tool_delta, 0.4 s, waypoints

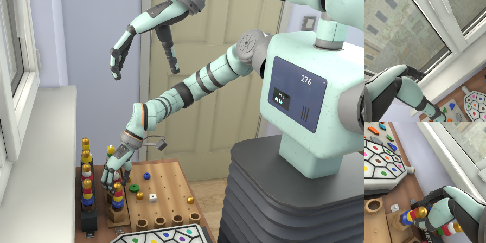R -133 581 741, 0 100 0, -71 0 -70, 27, tips 13 20 104, 20 60 105, 5 59 105. L -45 175 528, 0 100 0, 93 0 37, 81, tips 13 10 103, 18 -89 104, 3 -90 105. Base. Camera 705, 3 45 89, 100 -8 0

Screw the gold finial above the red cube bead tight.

R501501499500500499490t500505500i500495500m500495500 L500500500 B500500500
